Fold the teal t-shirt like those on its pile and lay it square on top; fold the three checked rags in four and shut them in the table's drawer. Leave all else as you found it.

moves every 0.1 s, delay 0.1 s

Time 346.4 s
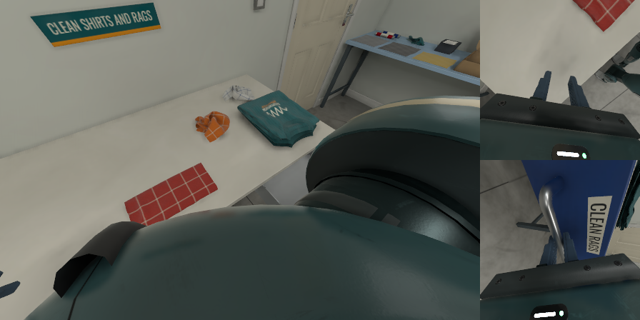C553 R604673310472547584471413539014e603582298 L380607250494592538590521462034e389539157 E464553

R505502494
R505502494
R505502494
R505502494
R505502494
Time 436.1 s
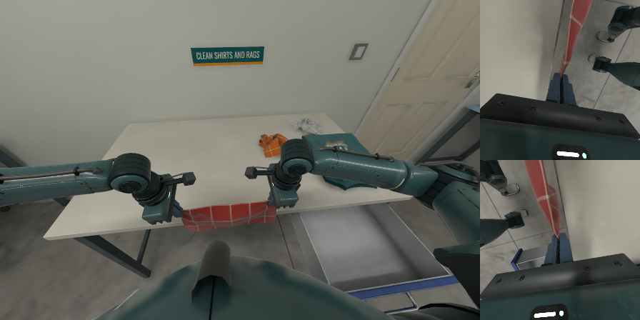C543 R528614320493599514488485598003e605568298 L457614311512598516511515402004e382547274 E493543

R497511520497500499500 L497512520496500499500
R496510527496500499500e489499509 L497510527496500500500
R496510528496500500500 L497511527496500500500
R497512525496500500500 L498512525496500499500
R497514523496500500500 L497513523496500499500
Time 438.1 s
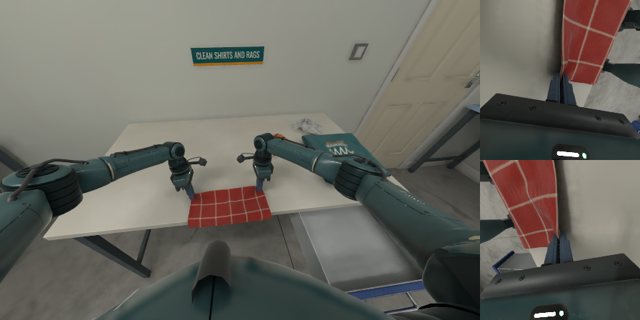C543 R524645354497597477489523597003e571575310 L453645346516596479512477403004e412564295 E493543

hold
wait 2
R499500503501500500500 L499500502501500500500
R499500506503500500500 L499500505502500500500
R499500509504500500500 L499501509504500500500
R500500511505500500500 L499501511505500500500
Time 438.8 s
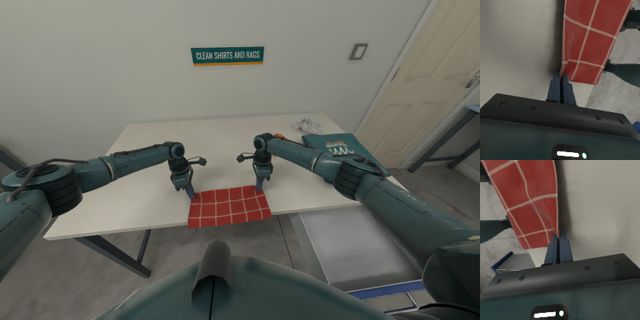C543 R524645355497598479488521597003e571575310 L452645347516597481512479403004e412564295 E493543

R499501513505500501500 L499501513505500501500
R498501513505500501500 L498500513506500501500
R498500513506500501500 L498500513506501501500
R499500512506500501500 L498500512505500500500
R499500510504500501500 L499501510504500500500
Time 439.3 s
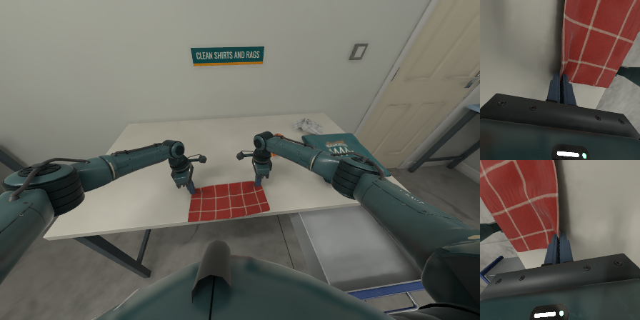C543 R523645362496599488488512599003e570574311 L451645353515598490511488401004e413564295 E493543

R500500507503500500500 L499501507503500500500
R499500504
L500500501
hold
hold
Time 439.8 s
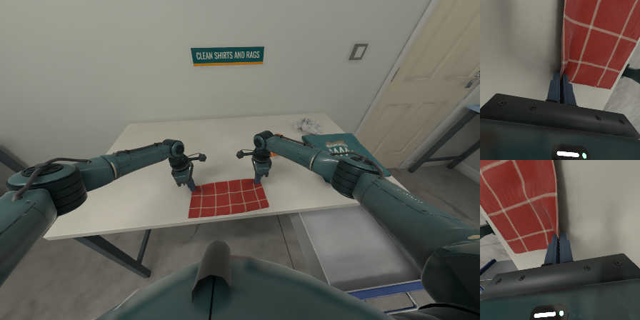C543 R523645365496600493488507599003e569574311 L451645357515599494511493401004e414564296 E493543

R500500500500500500511 L500500500500500500510
hold
hold
hold
hold
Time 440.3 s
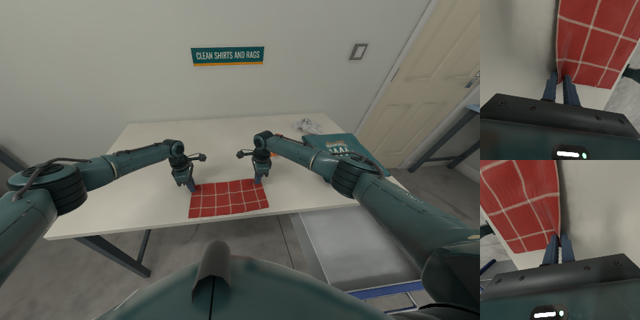C543 R523645365496600493488507599012e569574311 L451645357515599494511493401014e414565296 E493543

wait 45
R500500500500500500508 L500500501500500500508
R500498502 L500498502
R500496504500501500511 L500495504501500500512
R499490505503500501500 L500490505503500501500
R499485505506500501504 L499486506506500501504
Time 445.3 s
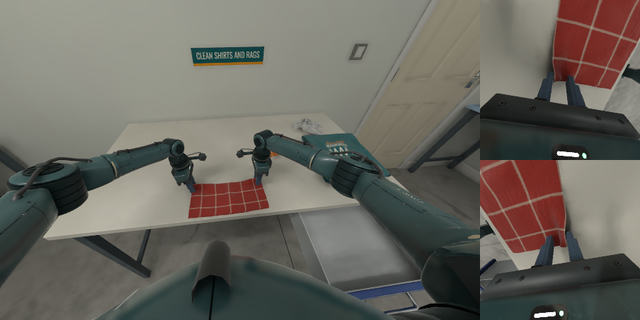C543 R523644366496600493489507599026e569574311 L451644357515599495511493401026e414564296 E493543

R500480505508500501500e517490501 L499480504508500501500e484484497
R500478503508500501500 L499478503508500501500
R500485501 L500485501505500501500
R500495500502500500500
L500500500
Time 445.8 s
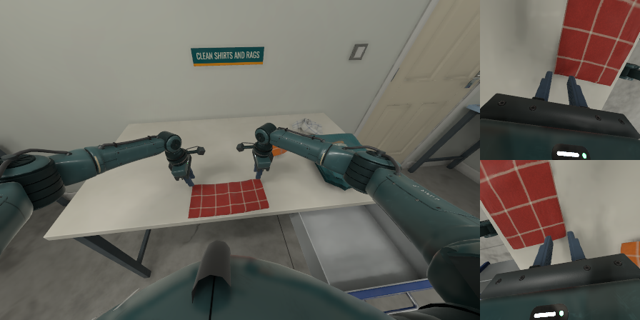C543 R522635368494600504488495599030e576570311 L451635360513599506511505401030e408558295 E493543

hold
hold
hold
R497500497499504500500 L497498499501500499500
R495499494499507500504 L494496498
R491498491500511501500 L489494496502500500500
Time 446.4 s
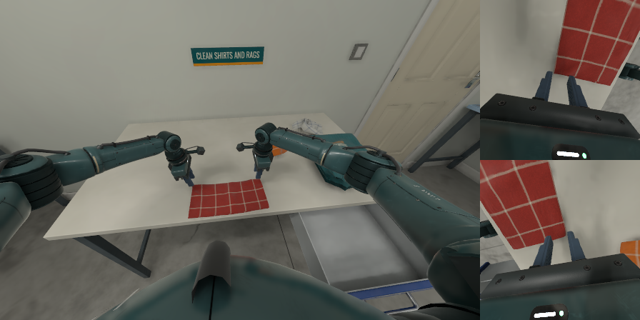C543 R522635367494600505491495599030e576570311 L450635359513599507511505401030e407558294 E493543

R489497489500514501505 L487492494502500500500
R486498488500517501500 L484491493502500500500
R483498487500518500500 L483491491502500499500
R481498487499518500500 L482491490502500499500
R481498487499518501505 L482490489502500500503
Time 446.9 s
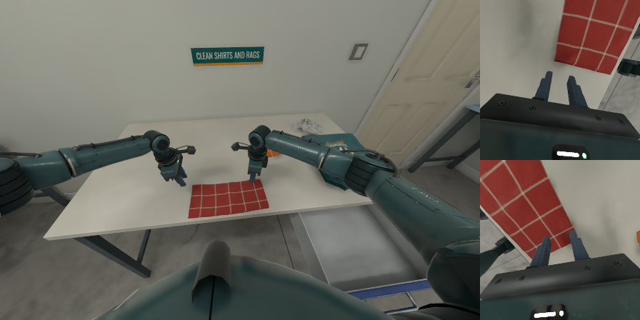C543 R515634362495600506517495598037e576572310 L443631356514598511511509401030e398555289 E493543

R481499488499518501500 L482490489502500500500
R480499488500518501503 L482491488502500500500e481492483
R478499489500518501500 L481491487502500499500e481491482
R478500489499518501503 L480491486502500499500
R478500490499518501500 L480490486502500500500
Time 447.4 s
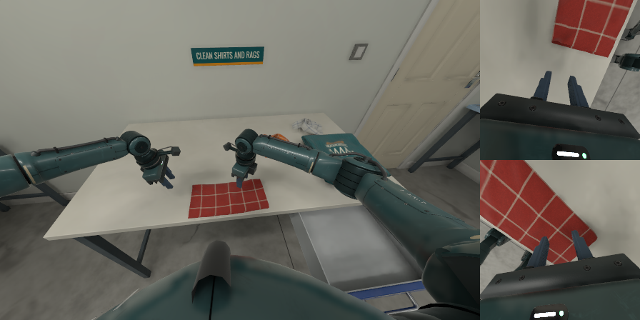C543 R505633355495600508549496587045e570574311 L433626350515598515511513402033e388551280 E493543

R477500491500518501503 L481490486502500500500
R476500491500518501500 L480490486503498499500
R476500491499518500503 L479490485503495498500
R474502491499518500500e477501500 L479490484502491498500
R473504492500518501500 L479490483502487497500
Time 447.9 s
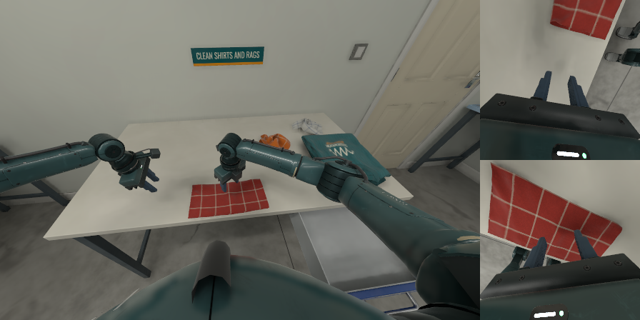C543 R492633350496600508575497566054e560577310 L422620342515597520515518403033e378549268 E493543

R472506493500518501500 L479491482502485496500
R470507493500519501505 L478490481503485496500
R468509494500518501500 L477490479502485496500
R467510494500518501503 L477490479502485496500
R468511494499517501500 L478491480502485497500
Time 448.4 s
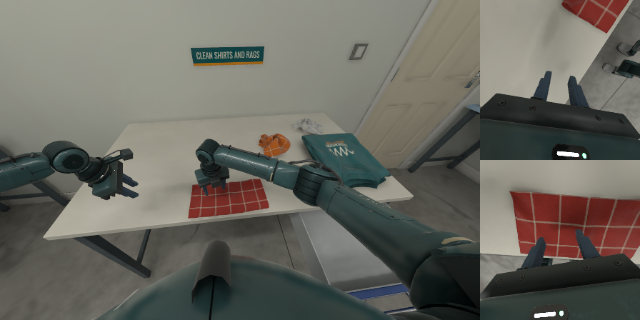C543 R477636347498600509593498538059e545578308 L411615332515595529541520411033e370546250 E493543

R471511495500515501500 L480492480502487497500
R477509497500512501500 L484494484502490497500
R483506498500509501500 L488495488501492498500
R490503499500505500500 L493497494
L497499498500499500500
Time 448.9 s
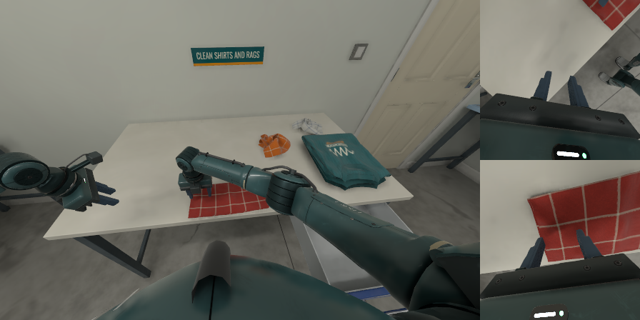C543 R464641345499600508599500514062e528578303 L402611324514593535559521422033e367545235 E493543

hold
hold
R502505500
R502510500500500500503
R503513500
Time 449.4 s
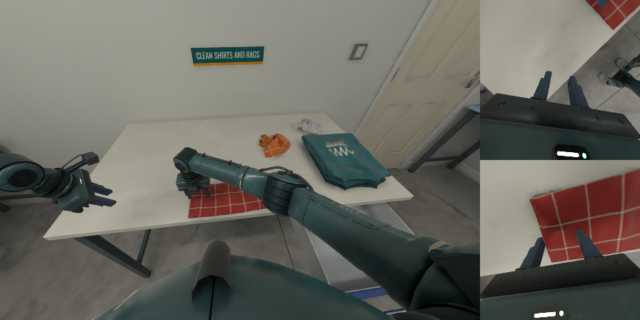C543 R462642345499600509599500512062e527578302 L400610322513593536561521424033e367545234 E493543

R502511500
R502507500
hold
hold
hold
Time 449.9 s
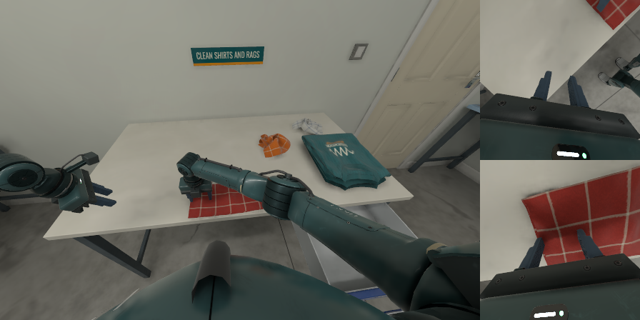C543 R463647345499600509599500511065e527579301 L400611322513593536561521424033e367545234 E493543

R500501500
R500503500
R500504500
R500505500
R500505500500500501497
R500505500500500500496
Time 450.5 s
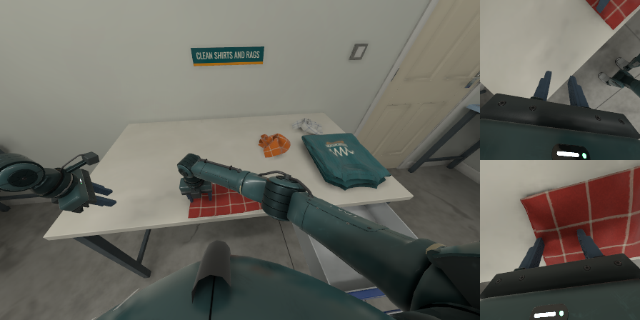C543 R463648345499600509599500512065e526580301 L400610322513593536561521424033e367545234 E493543

hold
R500505500500500500503 L500501501
hold
hold
R502504500500501500492
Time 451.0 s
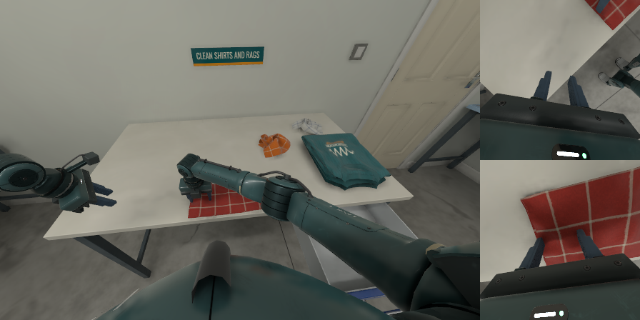C543 R463648345499600509599500512064e526580301 L400611322513593536561521424033e367545234 E493543

R503504500
R504504500500500500490
R505504500
R505505500500500500492
R505505500
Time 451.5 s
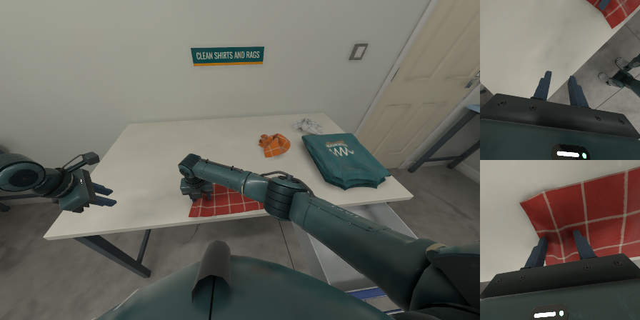C543 R464648345499600509599500512047e527580302 L400611322513593536561521424033e367545234 E493543

R505505500499500500494
R506505501
R505505501500500500493
R505505500
R505505500500500500494
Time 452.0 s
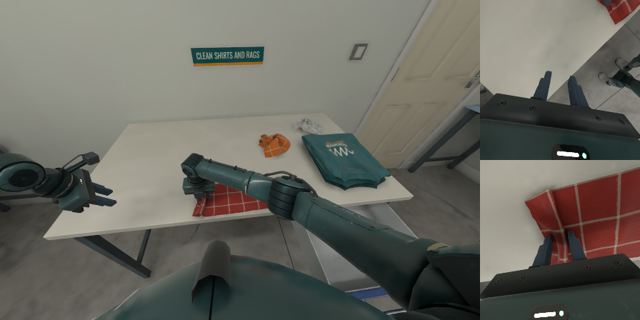C543 R466648345498600509599500512031e530581302 L400611322513593536561521424033e367545234 E493543

R506505500
R505505500499501499493
R506505500
R505505500500500500492
R506505500
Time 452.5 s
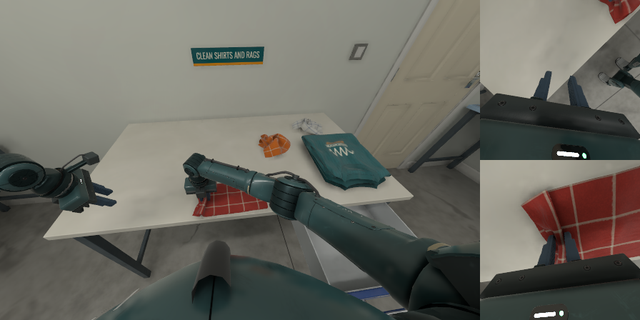C543 R467648345499600509599500512015e531581303 L400611322513593536561521424033e367545234 E493543

R506505501500500499493
R507505501499501499493
R506505501499501499495
R504505500500500499495
R503505500500500499495
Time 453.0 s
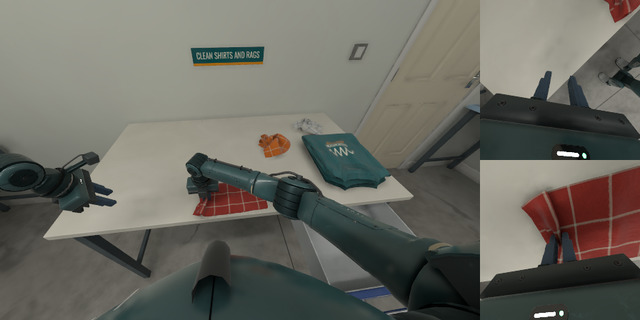C543 R469648346498600509599501512010e534582303 L400611322513593536561521424033e367545234 E493543

hold
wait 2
R503501500
R504496500498500500500
R504489500497500501500
R504484500497500501500
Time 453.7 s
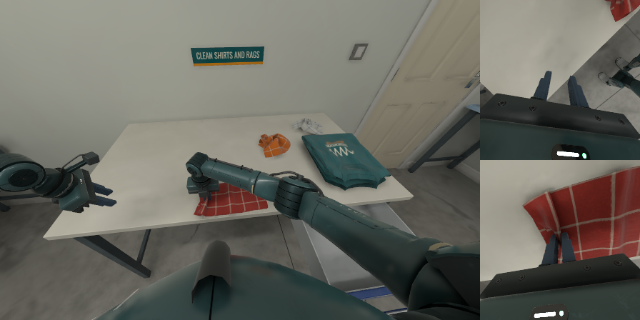C543 R470647345498600508599501512009e535582303 L400611322513593536561521424033e367545234 E493543

R505480500498500502500
R506479500498500504500
R508479501498500506500
R511479501498500507500
R513482502499500507500
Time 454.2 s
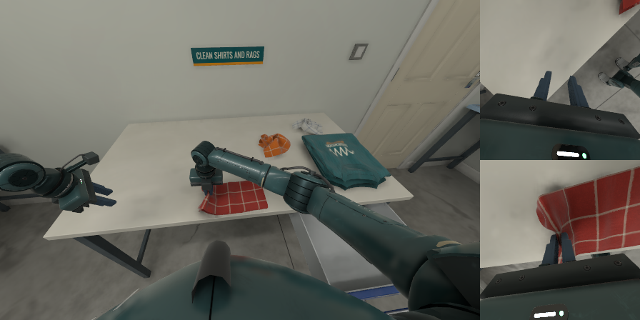C543 R473637345492600504599507512008e542581306 L400611322513593536561521424033e367545234 E493543

R515485502499500507500
R516489502499500508500
R516492502499500509500
R517494502499500510500
R518495502498499510500e531505495
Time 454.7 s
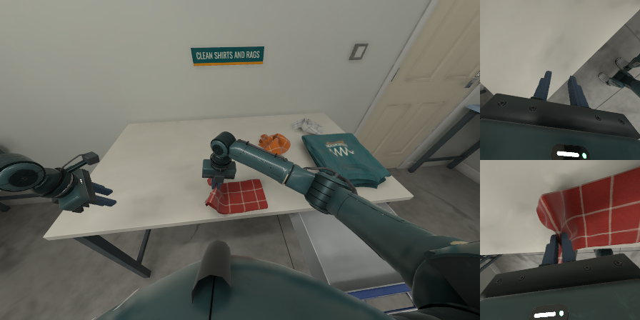C543 R480629346478597503597522511008e556584307 L400611322513593536561521424033e367545234 E493543

R519496502498499510500
R518497503499500509500
R515499502499500507500
R512499502499500505500
R507500501
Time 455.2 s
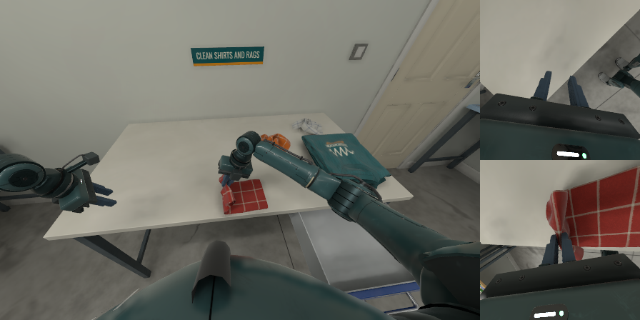C543 R490628347462592500592538511009e570587303 L400611322513593536561521424033e367545234 E493543

hold
hold
hold
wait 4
R504500500500500502500
R508501501500500504500
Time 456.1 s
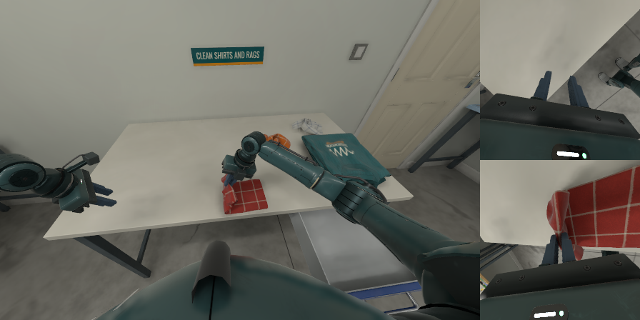C543 R491627348460592500591540511009e572587303 L400611322513593536561521424033e367545234 E493543

R513503502500499507500
R515504503499499508500
R517505503499500509500
R518506503499500510500
R517508502499500510500
